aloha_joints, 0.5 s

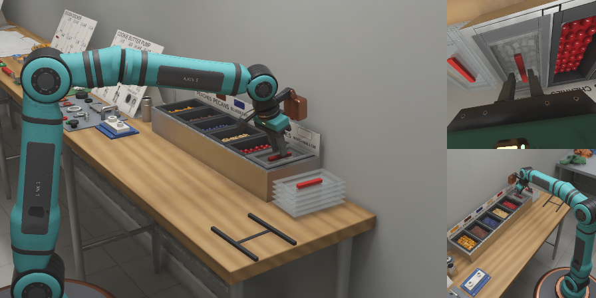R joints -38 4 97 8 61 -24, 600 458 119, 17 29 -94, -86 51 0, 26. Camera 1153 -1058 782, -40 83 -38, 90 43 -1
[-0.667, 0.070, 1.687, 0.134, 1.063, -0.417, 0.24]

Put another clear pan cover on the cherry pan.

[-0.528, 0.109, 1.626, 0.163, 1.101, -0.507, 0.27]
